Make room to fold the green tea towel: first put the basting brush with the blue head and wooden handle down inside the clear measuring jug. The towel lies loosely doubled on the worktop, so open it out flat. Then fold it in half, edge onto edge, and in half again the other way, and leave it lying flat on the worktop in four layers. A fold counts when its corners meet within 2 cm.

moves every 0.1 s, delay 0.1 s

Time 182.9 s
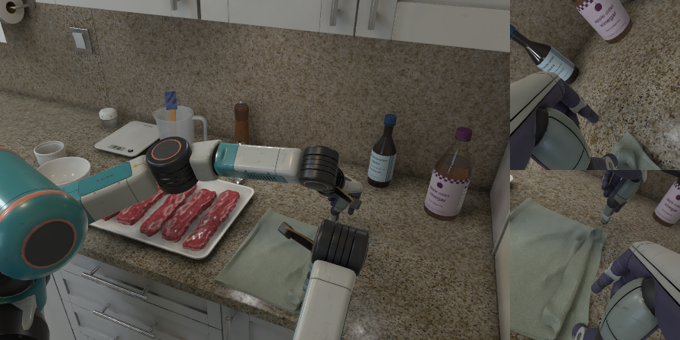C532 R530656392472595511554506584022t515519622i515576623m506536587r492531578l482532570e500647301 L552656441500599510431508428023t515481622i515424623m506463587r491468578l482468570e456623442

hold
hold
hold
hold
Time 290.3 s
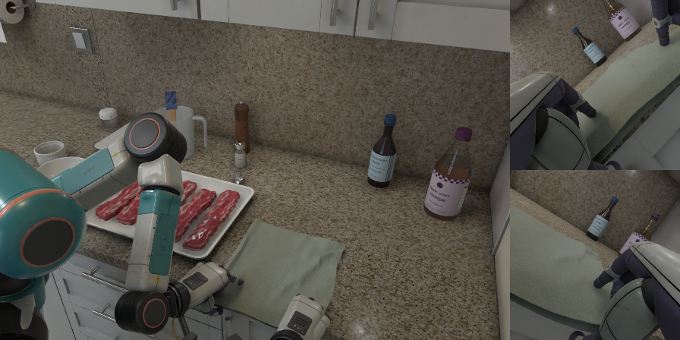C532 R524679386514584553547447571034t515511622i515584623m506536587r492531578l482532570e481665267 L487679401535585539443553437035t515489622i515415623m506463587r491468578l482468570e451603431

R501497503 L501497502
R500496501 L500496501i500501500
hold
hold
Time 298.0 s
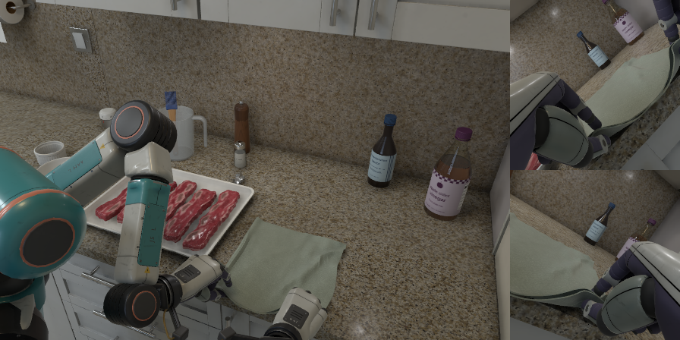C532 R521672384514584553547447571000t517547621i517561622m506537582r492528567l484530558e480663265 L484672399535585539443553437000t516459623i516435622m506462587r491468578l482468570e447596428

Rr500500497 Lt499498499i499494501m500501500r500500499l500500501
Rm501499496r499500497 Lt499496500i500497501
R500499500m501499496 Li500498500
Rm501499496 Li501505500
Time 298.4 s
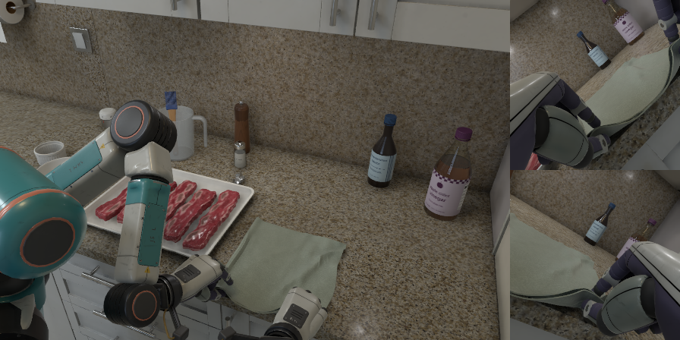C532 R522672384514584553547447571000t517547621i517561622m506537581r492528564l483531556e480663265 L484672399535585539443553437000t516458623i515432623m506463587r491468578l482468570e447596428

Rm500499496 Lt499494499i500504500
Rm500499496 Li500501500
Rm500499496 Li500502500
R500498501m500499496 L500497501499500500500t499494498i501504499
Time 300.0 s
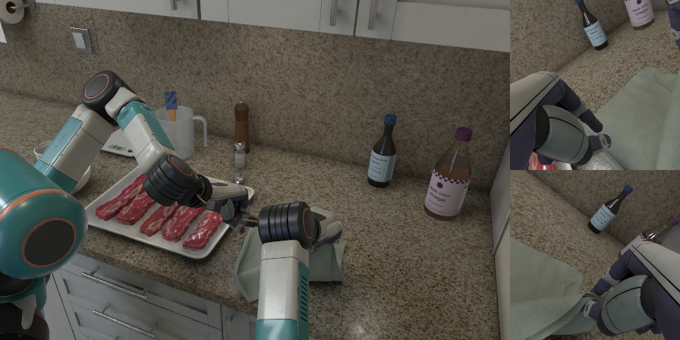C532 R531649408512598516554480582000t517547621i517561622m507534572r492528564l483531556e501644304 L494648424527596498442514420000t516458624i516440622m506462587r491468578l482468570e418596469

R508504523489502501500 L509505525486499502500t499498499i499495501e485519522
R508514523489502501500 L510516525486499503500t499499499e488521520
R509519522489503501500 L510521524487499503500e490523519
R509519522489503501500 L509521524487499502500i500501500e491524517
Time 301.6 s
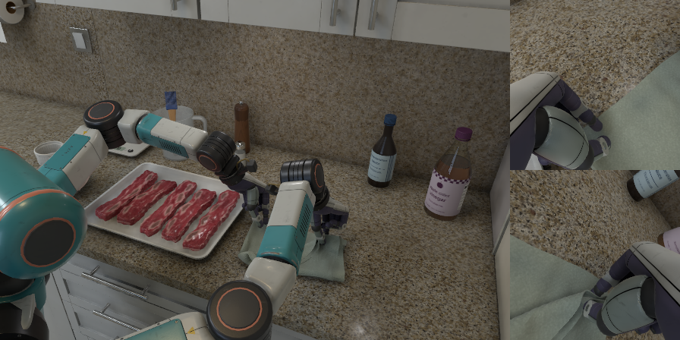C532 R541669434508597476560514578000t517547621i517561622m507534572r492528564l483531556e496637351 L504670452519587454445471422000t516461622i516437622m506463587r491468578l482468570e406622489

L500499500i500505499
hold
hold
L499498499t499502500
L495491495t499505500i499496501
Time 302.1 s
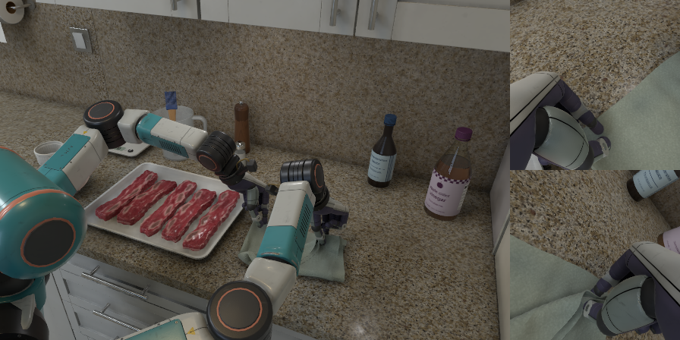C532 R541669434508597476560514578000t517547621i517561622m507534572r492528564l483531556e496637351 L505670452519587454445471422000t516462622i516443621m506463587r491468578l482468570e406622489

L490482489t500508500i499492501
L486477480503503498500t500510500i499490501
L484478473506507497500t500511500i499489501
L487485472508510496500t500512500i500489500e498487496
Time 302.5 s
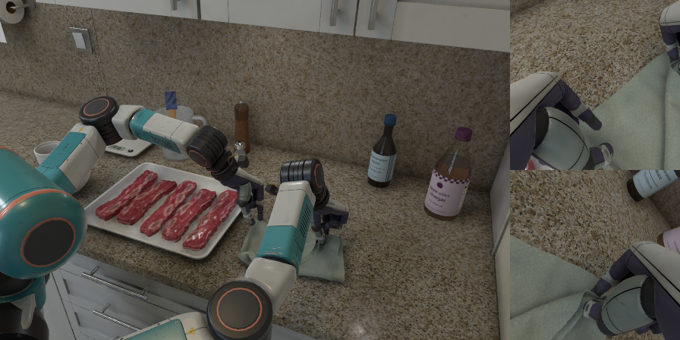C532 R541669434508597476560514578000t517547621i517561622m507534572r492528564l483531556e496637351 L500662446519588456442474423007t515471622i515434623m506463587r491468578l482468570e404619488

L491493473509511496500i500492500e502488495
L494498474510512496500
L494500474510512495500
L494499474510512495500
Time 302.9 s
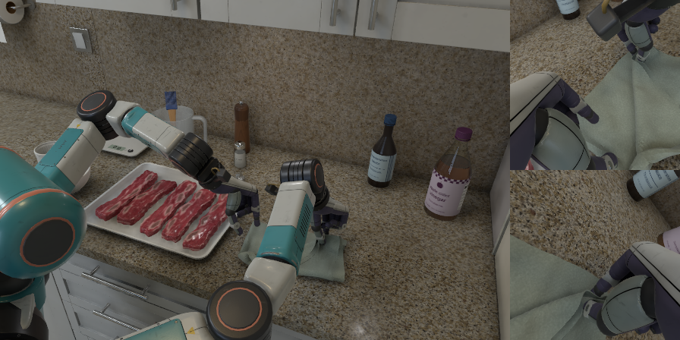C532 R541669434508597476560514578000t517547621i517561622m507534572r492528564l483531556e496637351 L496659434518592466428489431021t515480622i515425623m506463587r491468578l482468570e405614486

L494499474510512495500
L494499474510513495500
L493499475510513495500e507490492
L493499476510512495500
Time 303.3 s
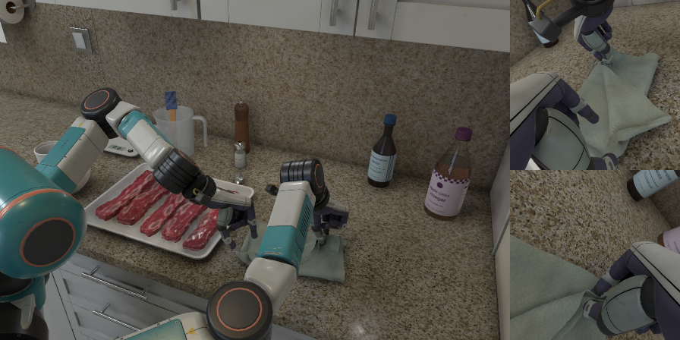C532 R541669434508597476560514578000t517547621i517561622m507534572r492528564l483531556e496637351 L494659423520595478416505446022t515481622i515424623m506463587r491468578l482468570e408612484

L494499477509510496500
L495500481507508497500
L496499486505506498500
L498499494502504499500
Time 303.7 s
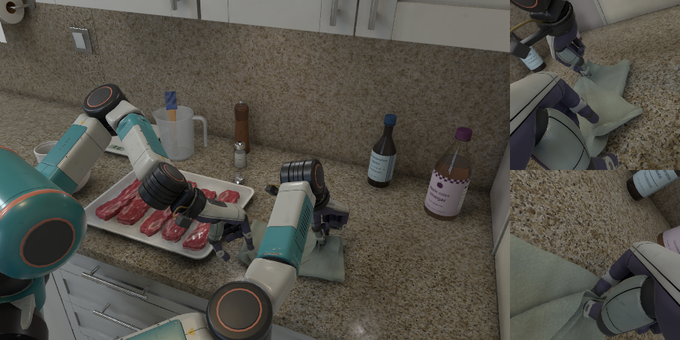C532 R541669434508597476561514578000t517547621i517561622m507534572r492528564l483531556e496637351 L491660414523596487410516460022t515481622i515424623m506463587r491468578l482468570e412608480

R500500501
L500500501500500500500
hold
hold
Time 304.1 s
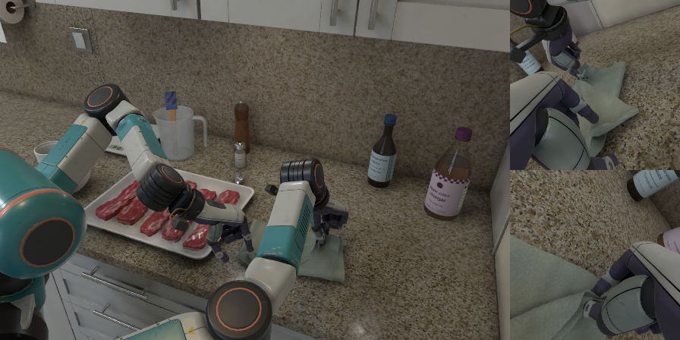C532 R541669434508597476560514579000t517547621i517561622m507534572r492528564l483531556e495637351 L491659414523596487409517462022t515481622i515424623m506463587r491468578l482468570e413608480

hold
L499499499
hold
hold
hold
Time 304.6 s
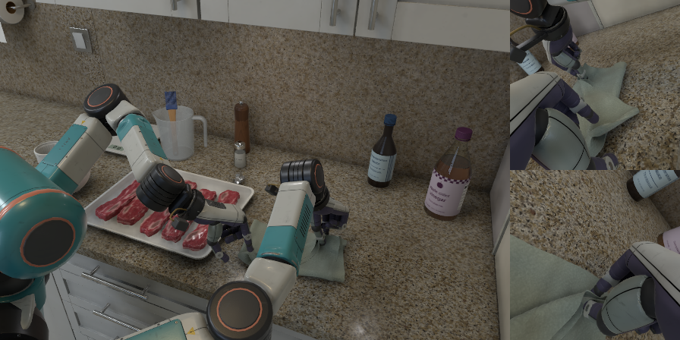C532 R541669434508597476560514578000t517547621i517561622m507534572r492528564l483531556e496637351 L491659414523596487409517462022t515481622i515424623m506463587r491468578l482468570e413608480

hold
hold
hold
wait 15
L499499499
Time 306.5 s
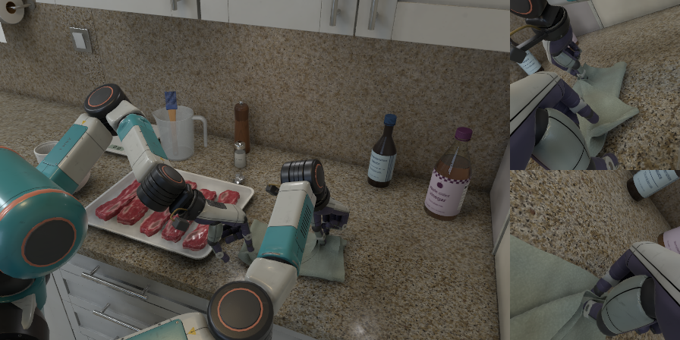C532 R541669434508597476560514579000t517547621i517561622m507534572r492528564l483531556e496637351 L491660414523596487409517462022t515481622i515424623m506463587r491468578l482468570e413608480

R500499500
R501500499
hold
hold
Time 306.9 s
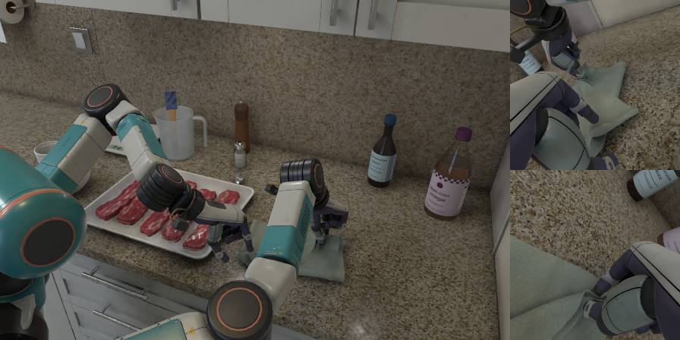C532 R541669434508597476560514578000t517547621i517561622m507534572r492528564l483531556e496637351 L491659414523596487409517462022t515481622i515424623m506463587r491468578l482468570e413608480

hold
hold
R498499501
hold
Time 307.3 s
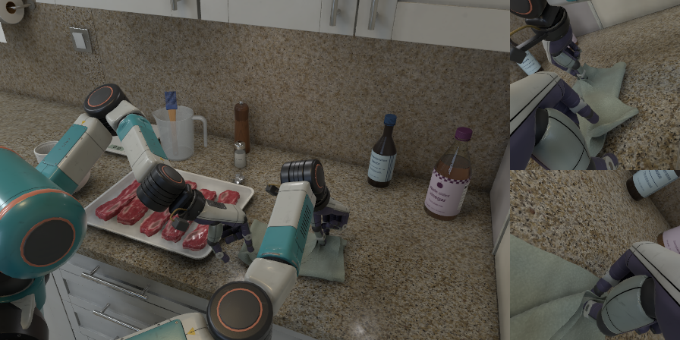C532 R541669434508597476561514578000t517547621i517561622m507534572r492528564l483531556e496637351 L492659414523596487409517462022t515481622i515424623m506463587r491468578l482468570e413608480

R499499500
hold
hold
hold
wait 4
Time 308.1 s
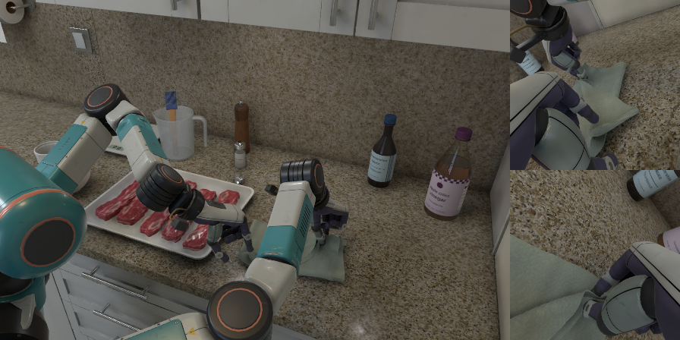C532 R541669434508597476560514578000t517547621i517561622m507534572r492528564l483531556e496637351 L491659414523596487409517462022t515481622i515424623m506463587r491468578l482468570e413608480

hold
hold
R499499500
L500500500
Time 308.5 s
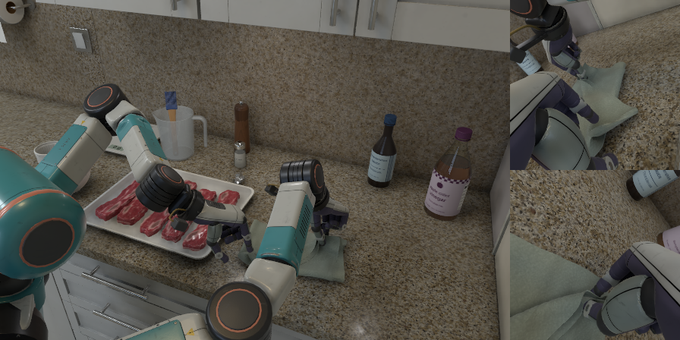C532 R541669434508597476561514578000t517547621i517561622m507534572r492528564l483531556e496637351 L491659413523596487409517462022t515481622i515424623m506463587r491468578l482468570e413608480

L500500501
hold
hold
hold
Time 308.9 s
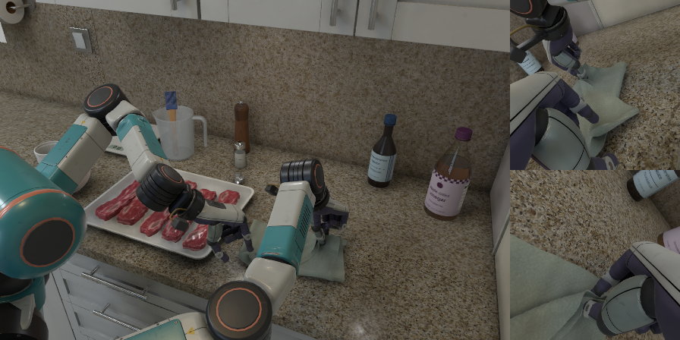C532 R541669434508597476560514578000t517547621i517561622m507534572r492528564l483531556e495637351 L491659414523596487409517462022t515481622i515424623m506463587r491468578l482468570e413608480

hold
hold
hold
hold
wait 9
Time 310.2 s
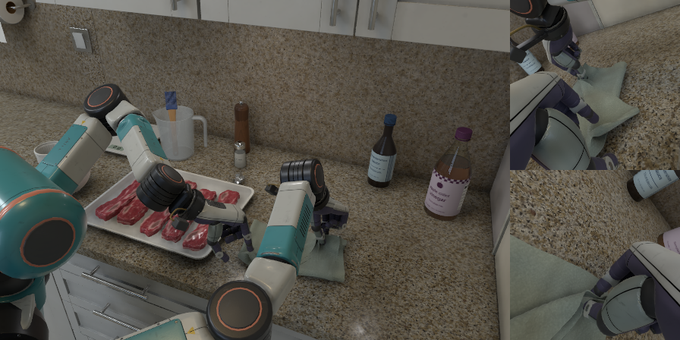C532 R541669434508597476560514579000t517547621i517561622m507534572r492528564l483531556e496637351 L491659414523596487409517462022t515481622i515424623m506463587r491468578l482468570e413608480

hold
hold
hold
R500499499
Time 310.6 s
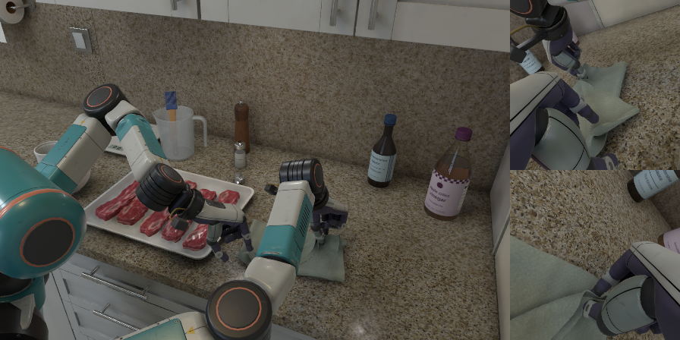C532 R540669435508597476560514579000t517547621i517561622m507534572r492528564l483531556e495637351 L491659414523596487409517462022t515481622i515424623m506463587r491468578l482468570e412608480

R501500498
hold
hold
hold
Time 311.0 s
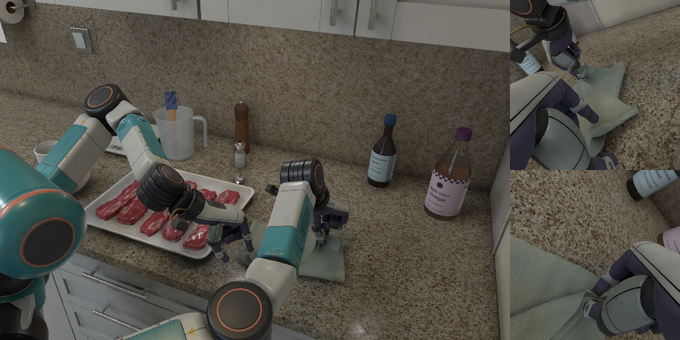C532 R541669434508597476560514578000t517547621i517561622m507534572r492528564l483531556e496637351 L491659414523596487409517462022t515481622i515424623m506463587r491468578l482468570e413608480

hold
hold
hold
hold
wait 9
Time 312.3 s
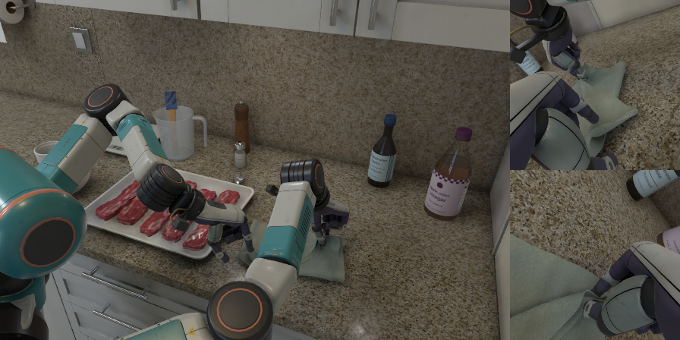C532 R541669434508597476561514578000t517547621i517561622m507534572r492528564l483531556e496637351 L492659414523596487409517462022t515481622i515424623m506463587r491468578l482468570e413608480

hold
hold
hold
hold
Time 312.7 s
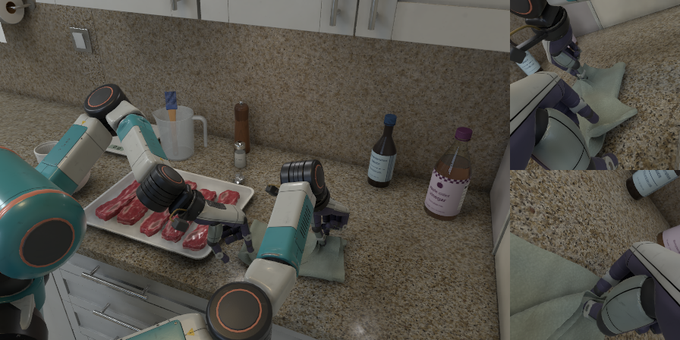C532 R541669434508597476561514578000t517547621i517561622m507534572r492528564l483531556e496637350 L491659413523596487409517462022t515481622i515424623m506463587r491468578l482468570e413608480

hold
hold
hold
hold
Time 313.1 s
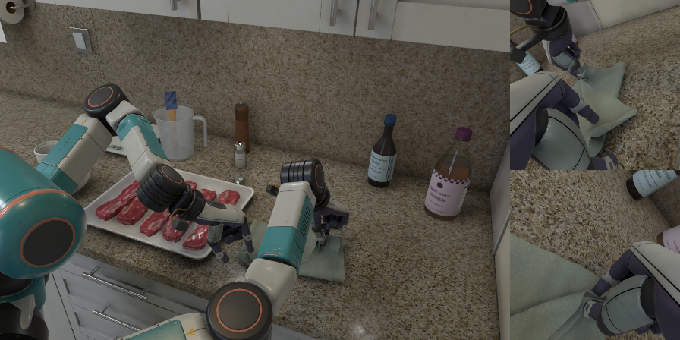C532 R541669434508597476561514578000t517547621i517561622m507534572r492528564l483531556e496637351 L492659413523596487409517462022t515481622i515424623m506463587r491468578l482468570e413608480

hold
R499499501
hold
R499499500
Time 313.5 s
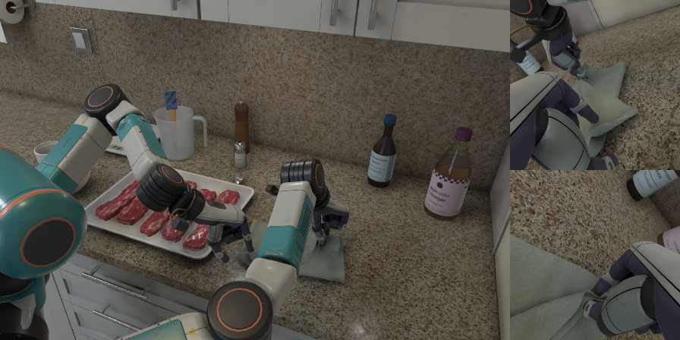C532 R541669434508597476560514578000t517547621i517561622m507534572r492528564l483531556e496637351 L491659414523596487409517462022t515481622i515424623m506463587r491468578l482468570e413608480

hold
hold
hold
hold
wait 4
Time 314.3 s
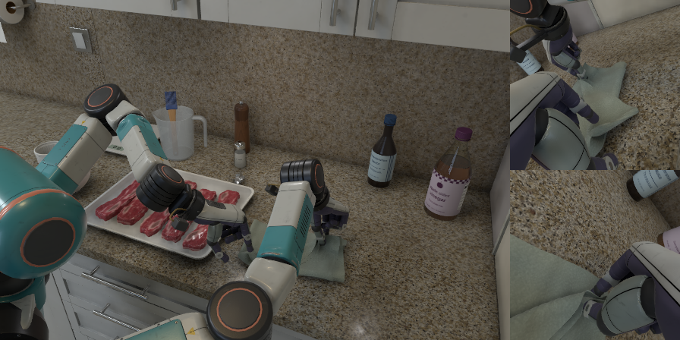C532 R541669434508597476560514578000t517547621i517561622m507534572r492528564l483531556e496637351 L491659414523596487409517462022t515481622i515424623m506463587r491468578l482468570e413608480

hold
hold
hold
R500500500
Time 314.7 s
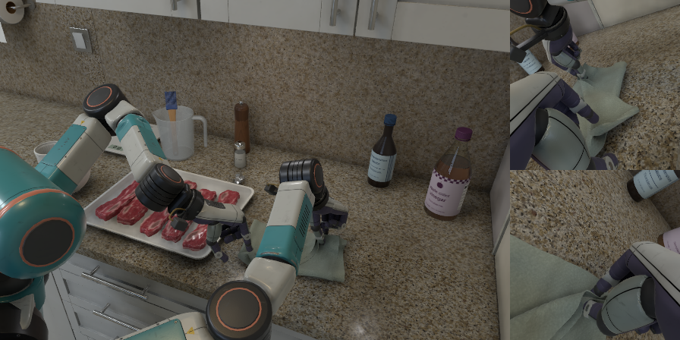C532 R541669434508597476560514579000t517547621i517561622m507534572r492528564l483531556e496637351 L491659414523596487409517462022t515481622i515424623m506463587r491468578l482468570e412608480

R500500499
R500499499
hold
hold
